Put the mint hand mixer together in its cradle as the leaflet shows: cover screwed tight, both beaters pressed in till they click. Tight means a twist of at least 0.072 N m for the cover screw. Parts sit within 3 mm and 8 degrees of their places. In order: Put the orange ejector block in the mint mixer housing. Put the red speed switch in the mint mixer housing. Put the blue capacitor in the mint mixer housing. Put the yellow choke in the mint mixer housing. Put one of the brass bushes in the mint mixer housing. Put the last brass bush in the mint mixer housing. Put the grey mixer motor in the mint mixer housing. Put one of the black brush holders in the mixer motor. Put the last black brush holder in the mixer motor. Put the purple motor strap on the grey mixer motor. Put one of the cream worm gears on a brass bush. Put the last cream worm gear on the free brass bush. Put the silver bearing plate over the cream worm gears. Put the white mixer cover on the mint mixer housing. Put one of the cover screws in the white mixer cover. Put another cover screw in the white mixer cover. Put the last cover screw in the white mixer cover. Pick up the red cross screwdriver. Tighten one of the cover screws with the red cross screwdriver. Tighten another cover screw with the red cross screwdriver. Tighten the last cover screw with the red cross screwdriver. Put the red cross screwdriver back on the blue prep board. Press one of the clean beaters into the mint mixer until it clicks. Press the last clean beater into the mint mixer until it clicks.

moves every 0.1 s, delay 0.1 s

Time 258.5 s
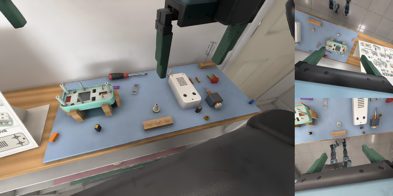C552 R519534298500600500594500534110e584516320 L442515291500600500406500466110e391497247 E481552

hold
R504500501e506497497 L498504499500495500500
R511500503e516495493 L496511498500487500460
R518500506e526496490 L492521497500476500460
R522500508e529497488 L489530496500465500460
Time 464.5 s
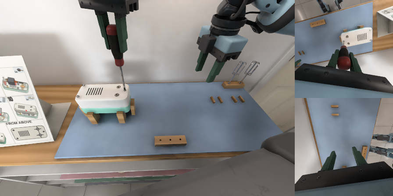C548 R545557330500600500527500404052e614520301 L480533326498600500408498540031e427506278 E485548

L500492501500493500500e503488494
L500492501500476499500e503486493
L501497500501458499500e501489494
L500499500501450500500
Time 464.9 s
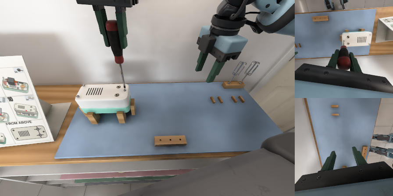C548 R545557330500600500527500404052e614520300 L480531326499600500400499506031e428501275 E485548

L500500500500448500500
L500500500500447500500
L500500500500448500500e501491494
L500499500501448500500
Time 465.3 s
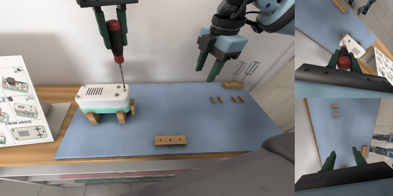C548 R545557330500600500527500404052e614520300 L480531326499600499425499434031e428498274 E485548

L500499500501448500500
L500500500500448499500
L499500500500448499500
L499500500501447500500
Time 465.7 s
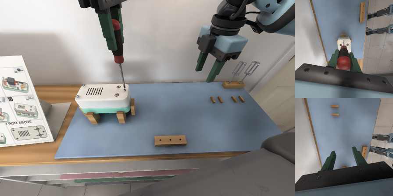C548 R545557330500600500527500404052e614520300 L480531326500600500494500400031e428495272 E485548

L500499500501448500500
L500499500500448500500
L500500500500448500500
L500500500501448500500e505489492
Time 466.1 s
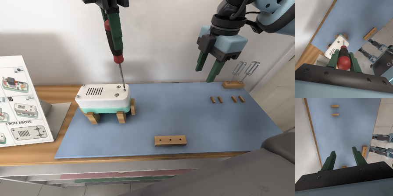C548 R545557330500600500527500404052e614520300 L480531326500600500566500425031e429492269 E485548

L500500500501451500500
L500499500500469500500
hold
hold
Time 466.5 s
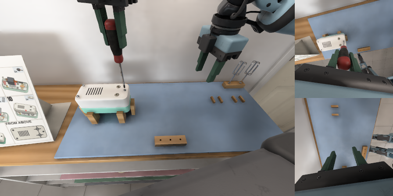C548 R545557330500600500527500404052e614520300 L480530326500600501593500463031e431489267 E485548

L499500500500500500500
hold
hold
L500501499
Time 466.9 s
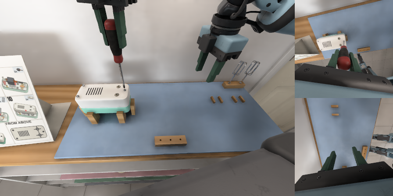C548 R545557330500600500527500404052e614520300 L480530326500600501593500463031e431489267 E485548

L501503499
L500506499
L500509499500502500500
L500506500500511500500
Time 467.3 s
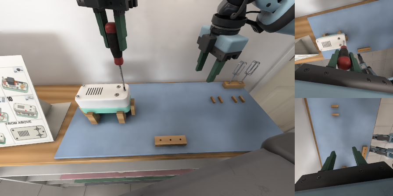C548 R545557330500600500527500404052e614520300 L480533325500600501593500462031e430489267 E485548

L500503500499523500500
L500503500499535500500
L500503500499542500500e496507505
L500503500499545500500
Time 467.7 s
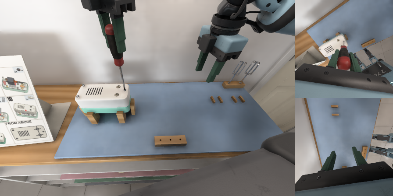C548 R545557330500600500527500404052e614520300 L480533326500600501566501425031e428492269 E485548

L500503500499547500500
L500503500499547500500
L500503500499547500500
L500503500499547500500e498508505
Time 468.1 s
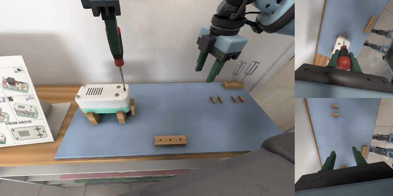C548 R545557330500600500527500404052e614520300 L480533326500600501502501400031e427496272 E485548

L500503500499546500500
L500503500499546500500
L500503500499546500500
L500503500499547500500
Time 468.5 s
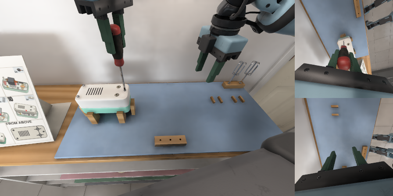C548 R545557330500600500527500404052e614520300 L480533326499600500439500421031e426499274 E485548

L500503500499546500500
L500503500499539500500e500505503
L501503500499530500500
L501503500499517500500
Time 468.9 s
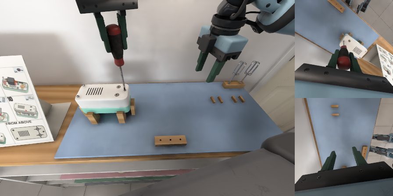C548 R545557330500600500527500404052e614520300 L480533325499600500406499466031e426501275 E485548

L501503500500507500500
L500503500
hold
L500502501499500500500
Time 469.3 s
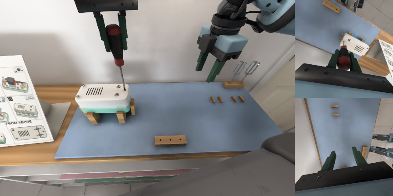C548 R545557330500600500527500404052e614520300 L480533325499600501404499472031e426502275 E485548

L501497500499498500500
L500491500500497500500
L500485500500496500500
L499484499500494500500
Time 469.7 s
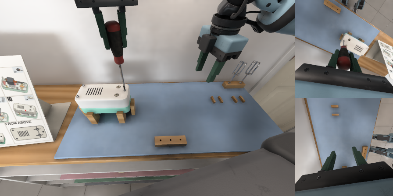C548 R545557330500600500527500404052e614520300 L480530325499600500405499468031e428500275 E485548

L495484499500484500500
L491484499501472500500
L487486498501461500500
L485488497500454500500
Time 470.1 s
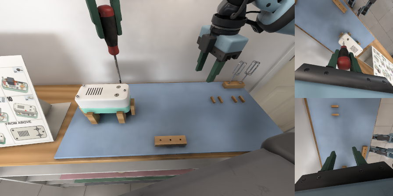C548 R545557330500600500527500404052e614520300 L476523325499600500424500435031e427496272 E485548

L484491496500451500500e491488489
L485493497500451500500e491487488
L485494497501450500500
L485495497501450500500
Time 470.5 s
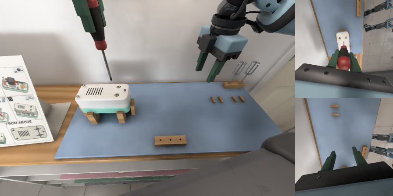C548 R545557330500600500527500404052e614520300 L470520323499600500489500401031e423492268 E485548

L485496497500450500500
L484497497500450500500
L484497496500450500500e491490487
L484498496501451500500e492489486
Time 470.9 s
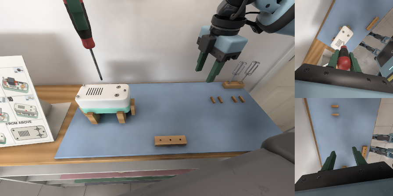C548 R545557330500600500527500404052e614520300 L463519322499600500560500420031e419488263 E485548

L485498497501451500500e493490487
L485499497500450500500e493491488
L485500497500450500500e494491488
L485501497500450500500e491496491
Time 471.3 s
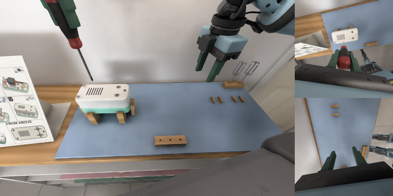C548 R545557330500600500527500404052e614520300 L456518320500600500598501482031e416484258 E485548

L484501497500450500500e489499493
L485502496500450500500e487502495
L485503496500450500500e487503495
L485505497500450500500e487504495
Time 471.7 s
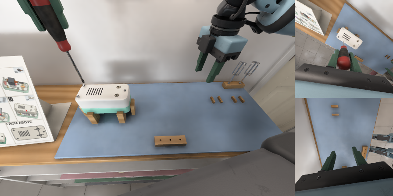C548 R545557330500600500527500404052e615521300 L450519319500600500584500554031e411484255 E485548

L485506497500451500500e485506497
L485508497500453500500e485505496
L487510497500458500500e486506497
L489512498500465500500e488506497
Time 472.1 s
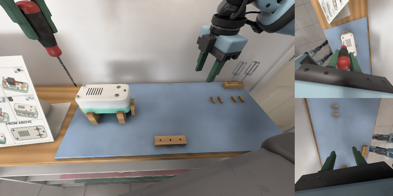C548 R545557330500600500527500404052e615520300 L443523318500600501530500595031e405487253 E485548

L493513499500477500500e491505498
L497513499500488500500e492506500
L499509499500495500500e494505502
hold
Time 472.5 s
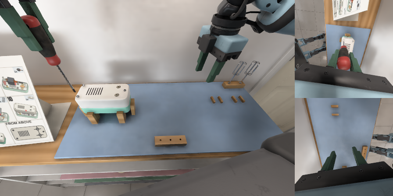C548 R545557330500600500527500404052e614520300 L441528317500600501507499600031e401489253 E485548

hold
hold
L500500500
L500502500
L500504501
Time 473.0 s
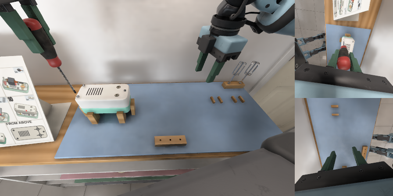C548 R545557330500600500527500404052e614520300 L441529317500600501507499600031e401489253 E485548

L500505501
L500505500
L500505499
L500505500
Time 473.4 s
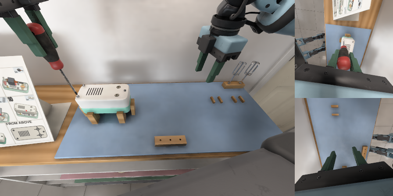C548 R545557330500600500527500404052e614520300 L441531317500600501507499600031e400490253 E485548

L500505500
L500505500
L500504500
L500500500
